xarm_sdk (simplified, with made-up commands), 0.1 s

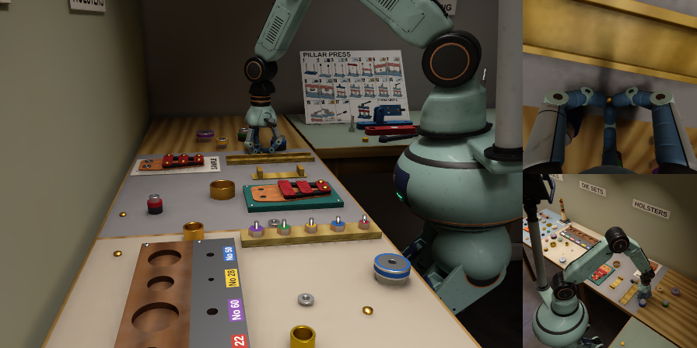R 441 -172 -1, 1 -1 -100, 100 -7 1, 9, tips 0 -13 131, 11 6 130, -10 6 130. Base. Camera 271 1074 379, 13 -93 -33, -99 -13 0
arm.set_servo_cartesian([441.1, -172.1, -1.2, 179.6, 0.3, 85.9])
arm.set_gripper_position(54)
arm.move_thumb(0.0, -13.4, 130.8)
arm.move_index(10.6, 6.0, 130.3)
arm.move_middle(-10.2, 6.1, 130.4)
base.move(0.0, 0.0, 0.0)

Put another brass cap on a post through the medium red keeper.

arm.set_servo_cartesian([441.1, -172.1, -1.9, 179.6, 0.3, 85.9])
arm.set_gripper_position(0)
arm.move_thumb(0.0, -8.4, 127.6)
arm.move_index(3.1, 1.4, 124.8)
arm.move_middle(-3.0, 1.4, 125.0)
base.move(0.0, 0.1, 0.0)
